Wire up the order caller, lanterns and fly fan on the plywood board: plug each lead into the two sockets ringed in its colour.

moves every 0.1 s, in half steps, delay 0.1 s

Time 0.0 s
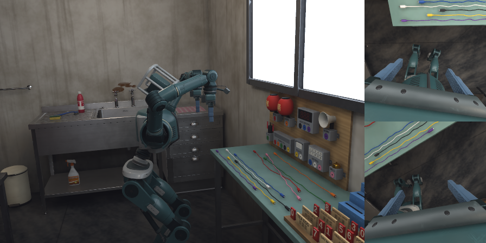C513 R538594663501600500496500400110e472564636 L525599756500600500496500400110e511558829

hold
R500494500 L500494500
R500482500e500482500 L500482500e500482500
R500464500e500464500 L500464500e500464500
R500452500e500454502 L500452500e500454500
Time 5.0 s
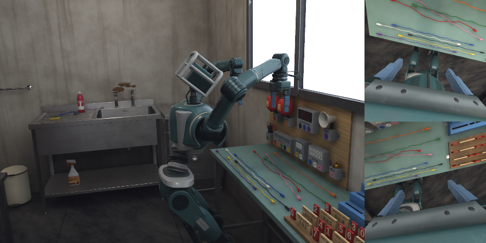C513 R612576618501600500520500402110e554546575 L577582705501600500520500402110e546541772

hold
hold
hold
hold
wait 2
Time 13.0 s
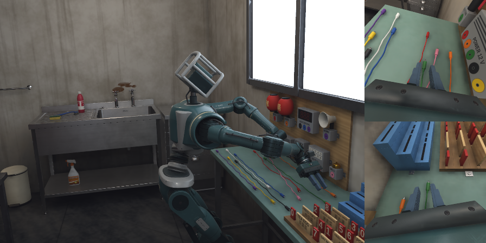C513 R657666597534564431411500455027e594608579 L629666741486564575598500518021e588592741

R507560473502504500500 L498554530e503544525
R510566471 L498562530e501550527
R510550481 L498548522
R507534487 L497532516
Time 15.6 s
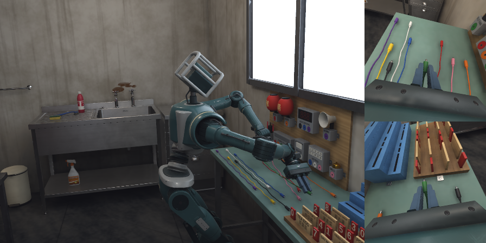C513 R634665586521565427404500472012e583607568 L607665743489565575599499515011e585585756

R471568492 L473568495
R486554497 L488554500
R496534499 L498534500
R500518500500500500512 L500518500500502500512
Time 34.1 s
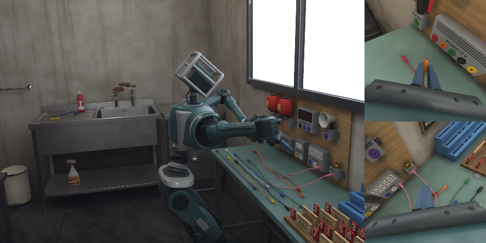C513 R633631633573564476460512409000e586585572 L626656762551564558575500434011e568584788

R515514499498512502500
R519526496495520503500
R520536490495528505500
R515542485497532504500
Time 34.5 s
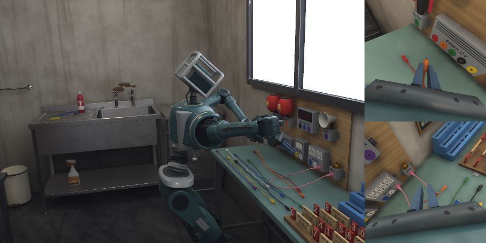C513 R635634632570564469452510413017e590586576 L626656762550564558575500434011e568584788

R508548481498532502500
R502552478495532503500
R499556475495534503500e524510533
R497556475497532504500e520504532
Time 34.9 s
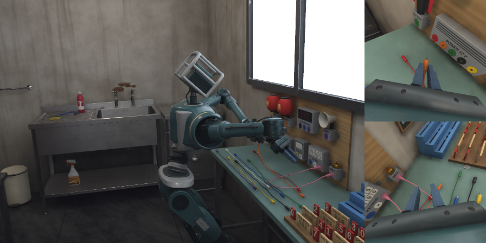C513 R637644628558565451432506427027e596590583 L626656762551564558575500434011e568584788

R497554475497532504500e519514530
R497556475497532504500
R499558475497532504500
R500552478498528502500
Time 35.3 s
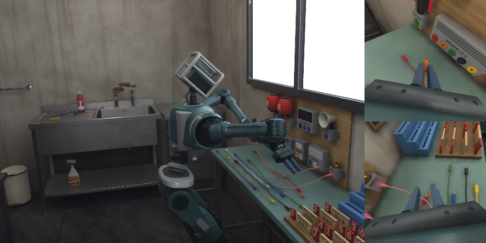C513 R637657623543565437416502445027e601593589 L626656762551564558575500434011e568584788

R501540482498522502500
R502526488498514502500
R501512496500506500500
R500502500
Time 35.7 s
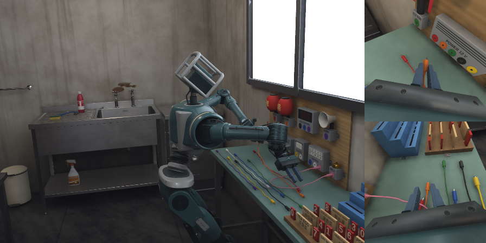C513 R637666619530564429408500461027e603598592 L626656762550564558575500434011e568584789

hold
hold
hold
R505530487500498500500
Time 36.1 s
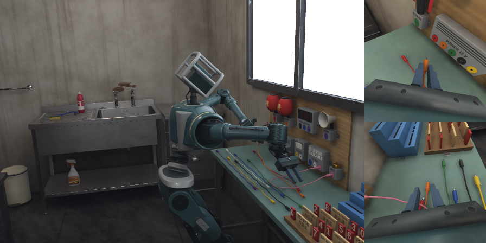C513 R637666619530564430408500461027e603599592 L626656762550564558575500434011e568584789

R509558475500496500500
R509564473
R508548481
R505534487
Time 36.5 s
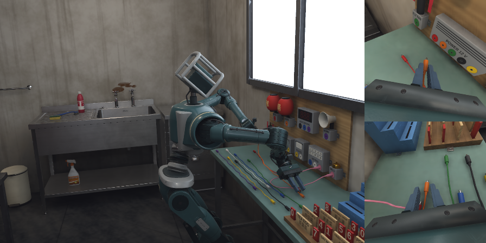C513 R639677614531564430409500460027e602603591 L626656762550564558575500434011e568584788

R504522491
hold
R500504498
hold
R500504498500500500473
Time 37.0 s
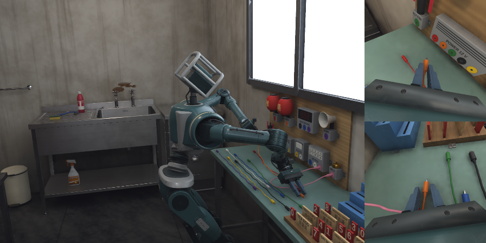C513 R639680613531564430409500460027e602605591 L626656763551564558575500434011e568584789

hold
hold
hold
hold
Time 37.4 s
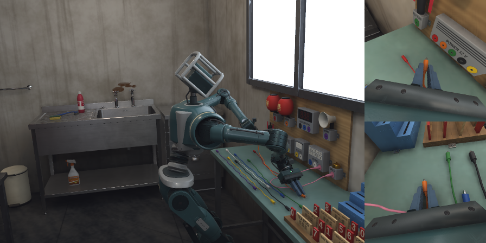C513 R639680613531564430409501460012e602605591 L626656762551564558575500434011e568584789

hold
hold
hold
hold
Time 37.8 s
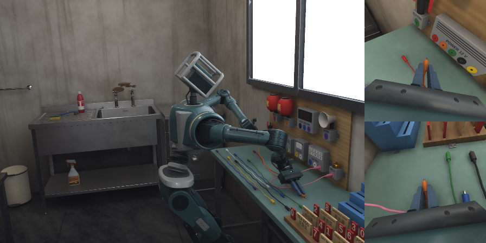C513 R639680613531564430409501460012e602605591 L626656762551564558575500434011e568584789

hold
R496484501500498502500 L502500498
R491458504500496502500 L503500494500502500500
R486424511500490500500 L503498494500506500500
R481404517500484500500 L503496496500510500500
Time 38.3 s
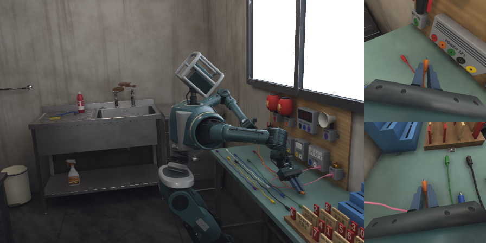C513 R638674614533564431410500457012e601603590 L626656762551564557575500434011e568584788

R479394524500480498500 L502496502500512500500
R478394530500478498500 L501498506500514500500
R482398539503474496500e485434493 L502498511500516500500
R486404550503472494500e489426506 L502498513500516500500
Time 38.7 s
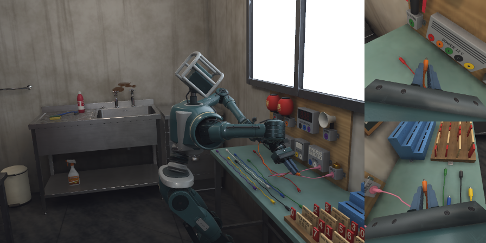C513 R634652619545564438418502443012e598592585 L627656763556564552568500427011e566583791

R488412565505472493500e494424523 L502500513500514500500
R491422578507472493500e496430532 L502502511500514500500
R495430591510470492500e498432542 L504502509500514500500
R497442599510470492500e500438551 L504504511500514500500e477512524
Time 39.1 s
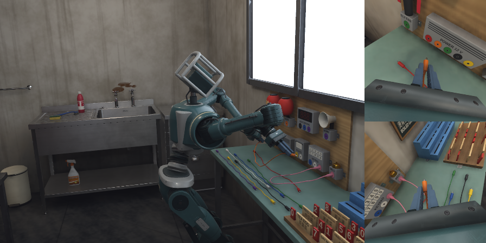C513 R631633634560564452432509427012e596576588 L627656765562564546560500420011e561583795

R498450606512470490500e504452554 L504504509500512500500e477518526
R502458608514472490500e509470551 L504506509500512500500e477518522
R503466611516470493500 L507504507500512500500
R506474615516470493500 L507506507500512500500
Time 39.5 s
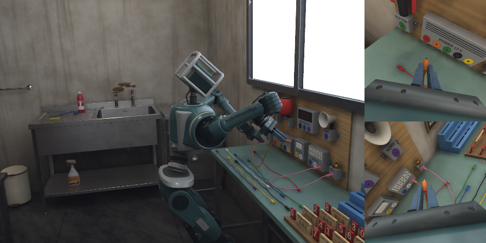C513 R631623657573563473451520415012e597566600 L628657767566564540552500414011e556586800

R508480620516470493500 L509506508500512500500
R510486618516472493500 L511506506498510500500e483516515
R512492616515472495500 L511506506498510500500e483520515
R516498619515470495500 L511508506500512500500e483518515
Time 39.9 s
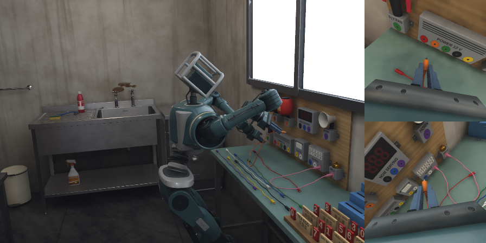C513 R632619683579561496471532410012e600565612 L630658768569564534544500410011e553588803

R518504618517470495500 L513508505500512500500
R520506618519472497500 L515508505500512500500
R521508616519472497500 L515508505500512500500
R522512618517472497500e513528551 L517510505500512500500e493516507
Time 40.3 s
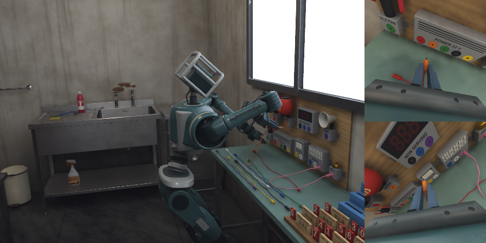C513 R636619708579558520490544411012e603568624 L633660770571564528536500407011e550590805

R525514613516472499500e511530551 L524510505500512500500e493522507
R531516612518474501500 L527510505500514498500
R541516606518474501500 L535510507500514498500
R549516595516478501500 L541512508500514500500
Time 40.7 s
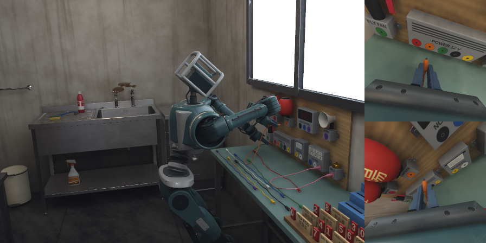C513 R641622733573554542507555417012e606575636 L639662771574564521527500404011e549594806

R554512569512484500500 L542508506500512500500
R547506540506490499500 L533506506500508500500
R530502516 L520502504
R512502502 L506500501
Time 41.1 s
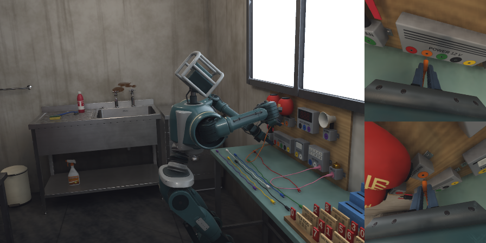C513 R651624746568551553516561422012e606583643 L647664772575564515520500402011e552594804

hold
hold
hold
hold
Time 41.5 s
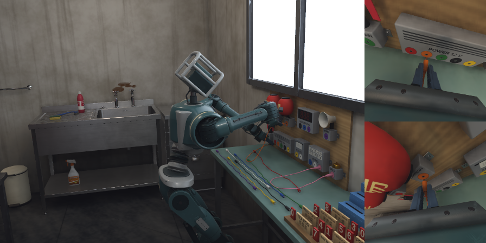C513 R652624746568551553516561422012e606583644 L647664772575564515520500402011e552594804

L498500502
hold
hold
hold
R508500502 L510500502
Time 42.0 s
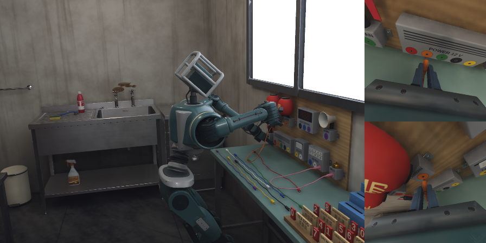C513 R652624746568551553516561422012e607583644 L647664773575564515520500402011e552594804

R516500503 L517500505
R518502503500498502500 L519500506
R516502503 L516500503
R516500501500502500500 L516500501
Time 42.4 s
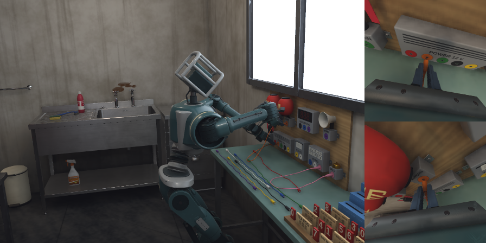C513 R654624747567551554516561422012e606584644 L649664774575564515520500402011e553594803

R522500500 L520500504
R531500500500502498500 L524498505500500498500
R537500497501502496500 L527498507501500496500
R536500495501504496500 L527498507
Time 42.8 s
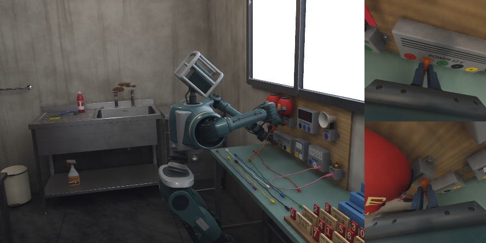C513 R656624747566552554516561422011e606585645 L652664774575565515520500402011e555594802

R542500496 L531496510
R542500496501506494500 L531496510
hold
hold
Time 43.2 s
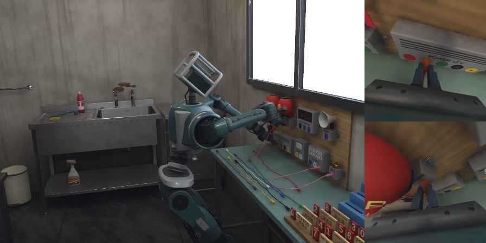C513 R657624748566552555516561422012e606585645 L652664774574565515520500402012e556594801

hold
R530500493 L521494508
R522500494501504496500 L515494507
R517502495 L511498504
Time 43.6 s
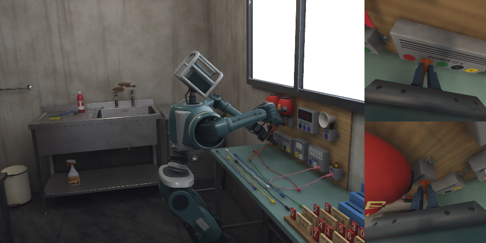C513 R657624748566551555516561423012e606585645 L652664774574565515520500402011e556594802

R515504497 L509500504501500496500
R506502499 L502500502500500498500
R498502500498502500500 L496500499500500500500
R496502499 L494500499
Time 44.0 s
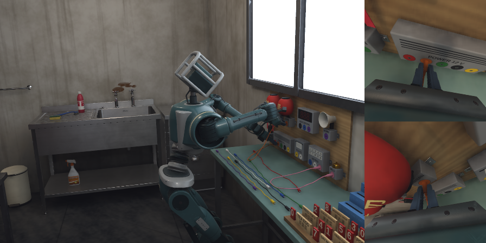C513 R657624747567551554516561423012e607585645 L652664774575564515520500402011e555594802

hold
hold
R498502500500500502513 L496500499500500500512
L498500500
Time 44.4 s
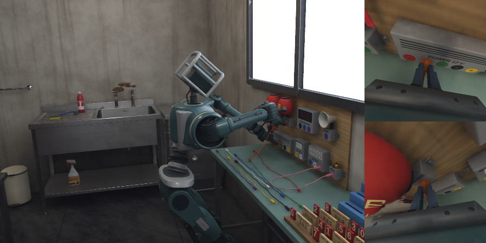C513 R657624747567551554516561422011e606585645 L652664774575564515519500402011e555594802

R498502500
R498498498 L498496500
R488488490 L484486497
R470478478 L471474494
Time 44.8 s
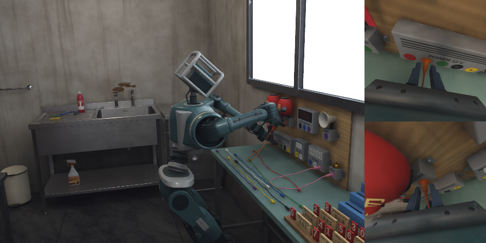C513 R656624747567552553515561422024e606585645 L651663774575564515520500402023e554594803

R442474462496504501500 L462468495498498500500
R420478450489508502503e492452468 L464468495494498499503
R412488438485514503500e487450473 L464470495494494499500e473484515
R418502427483520503500e488458479 L467472494494490499500
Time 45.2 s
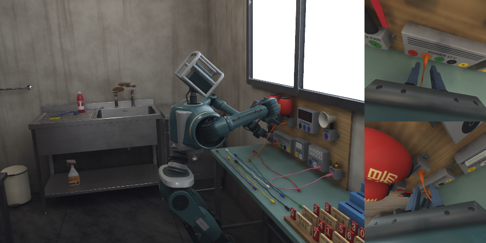C513 R642619738568554549512557419028e606578639 L644657773575564514521497402026e548592806

R437520413483526503500e491470484 L467474490498484500500
R458536400484532501500 L470474488500478500500
R483546395484534501500 L472478485502474500500
R507548391484534501500 L474482485502472502500
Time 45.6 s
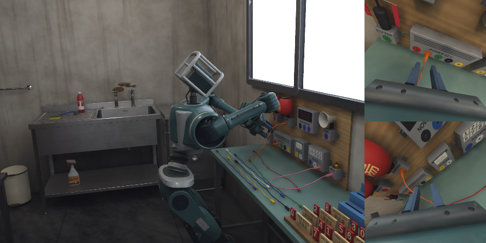C513 R630624720575560528495547412027e604571634 L637651770573564523534496406026e546589807

R525550391485536501500 L478486486502470502500
R532548394488534500500 L480488486502472500500
R536546397490534500500 L481492484504472501500
R536544399490534500500 L483492482504472503500
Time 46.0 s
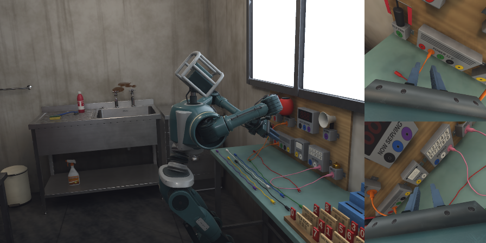C513 R636634697579562503473539412027e605573628 L632648767566564539553497415026e552587803

R536546399492534500500 L485492483502472502500
R533544402492532500500 L485494485502472502500
R527536422494526499500 L487496485502478502500
R521526443496520499500 L490498490502484502500
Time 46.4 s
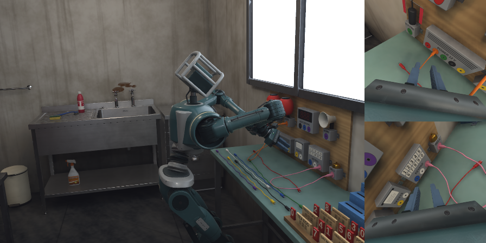C513 R643644676576562480452533419027e607578620 L628646763556564552569499428026e561586796

R510514469 L495500495502492500500
R502504490498504502500
hold
R500500502500500500500
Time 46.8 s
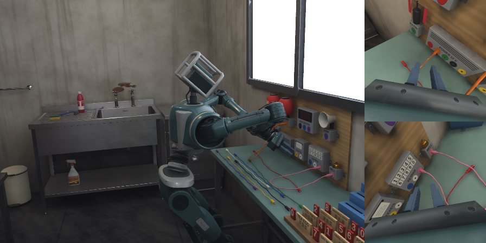C513 R645647670575561474446532422027e607580617 L627646762553564556573500431026e564586793

hold
R500500500
B500504500
B500511500
B500520501
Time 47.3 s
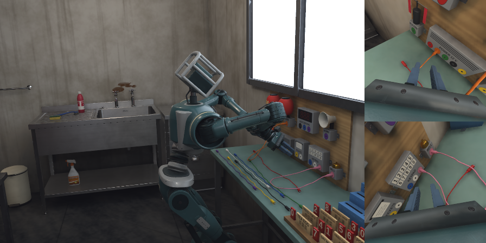C513 R645647670575561474446532422027e607580618 L627646763553564556573500431026e564586794

B500526501
L500500502 B501530501
B501532501
B500531502
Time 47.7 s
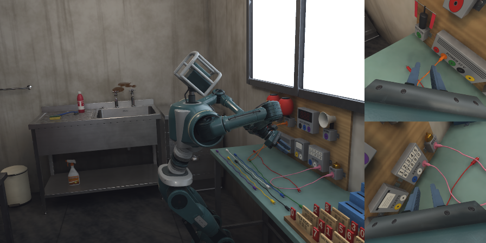C513 R643647681575561474447532422027e605580628 L625646773553564556573500431026e562586804

B500528502
B500524501
B500517500
B500509500
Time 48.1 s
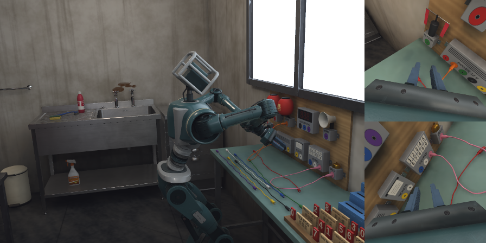C513 R641647694575561474447532421027e603580641 L622646786552564556573500432026e559586816

hold
hold
hold
hold
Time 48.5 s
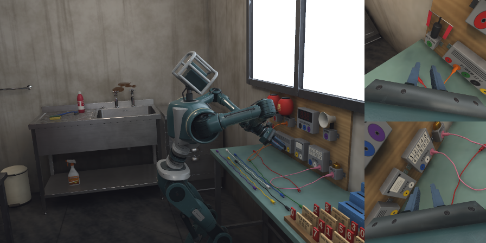C513 R641647696575561474447532421027e603580643 L622646788552564556573500432026e558586819

hold
R499504473498508502500 L498504498500494500500
R499508445495516505500 L497508493500488500500
R498512418492522509500 L498512489500484500500
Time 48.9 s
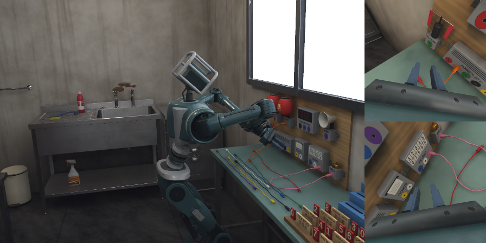C513 R640647692573562471444530423027e603580642 L622647788551564558575500434026e559586818

R499514404492528509500 L496514487500480500500
R498516400492530509500 L496516489500478500500
R498516398492530511500 L496518487500478500500
R500516398492530511500 L497518485500478500500
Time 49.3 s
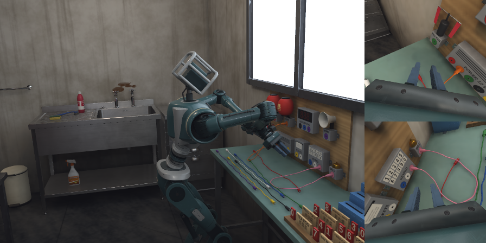C513 R640650672561564454428522435027e601581632 L621650785542564564584500446026e564588813

R500514398494532511500 L497518485500478500500
R500514400494530511500 L495522485500478500500e525506464
R500514400492530509500 L495522485500478500500e524494462
R500514398492530509500 L497522483500478500500e525494456
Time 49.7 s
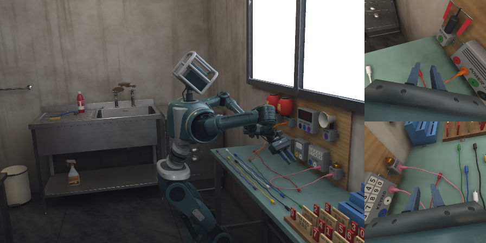C513 R640654650544565438413513452027e598583621 L620654782530564570592500460026e570591806

R500516400494530511500 L497526483500476500500e522500460
R501520404496530511500 L496532487500476500500e522514460
R500528410496530509500 L498536491500478500500
R501534433495524507500 L500536500500480500500
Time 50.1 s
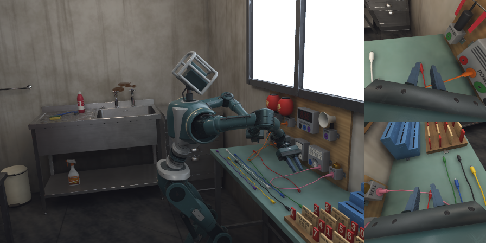C513 R640658629523565428404504472027e594586612 L620660779518564575597500477026e575592797

R502532458497518505500 L501532506500486500500
R502520482 L498520508500492500500
R501506496500502500500
hold
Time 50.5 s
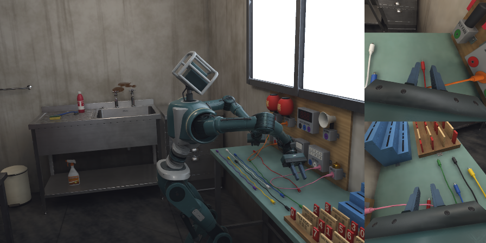C513 R641663620513565425401500483027e594590611 L619666780511564576599500486026e577597794

hold
L502500500
hold
R500508502 L501508504
R499522506 L502522513
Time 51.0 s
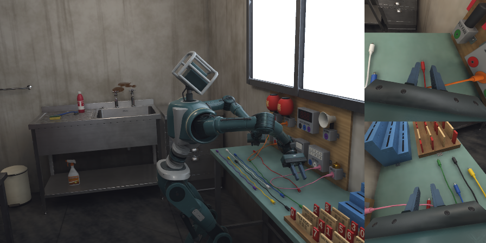C513 R641663621513564425401500483027e594590611 L620666780511564576599500486026e577597794

R499540504 L502534519
R499556496 L502538521
R499560494e505540503 L502538521500498500500
R499552496 L502542521
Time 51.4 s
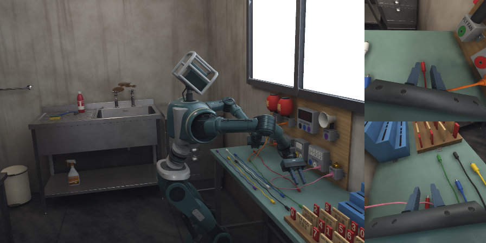C513 R640671621513564425401500483027e596594613 L620672783511564576599500486026e577600795

R500538498 L503540517
R500524500 L502528513
R500512502 L501514506
R499506504
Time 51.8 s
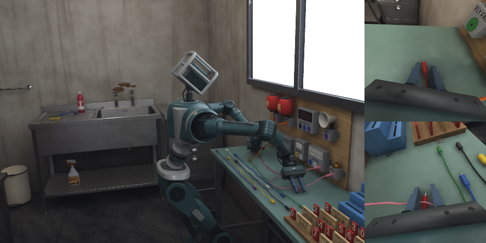C513 R640680620513564425401500483028e597600614 L620679786510564576599500487026e576604795

R502502513
R503502525
R503502535
R504502542
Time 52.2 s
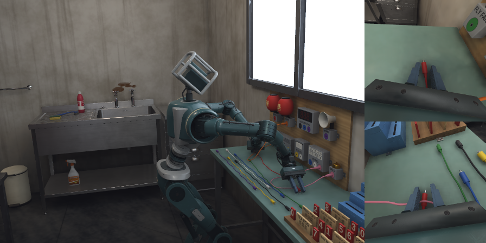C513 R640680622513564424401500483027e597600616 L620679786510564576599500487026e576604795

R505502536500498500473 L501508504498500502474
hold
L499508504
hold
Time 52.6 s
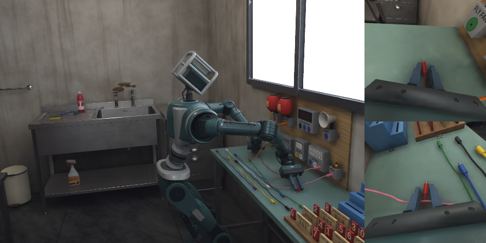C513 R641680628513564424401500483019e600601620 L621679787511564576599499487016e576604795

hold
hold
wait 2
R487488502502498500500 L484494499500502502500
R473472501502494502500 L465480491500504502500
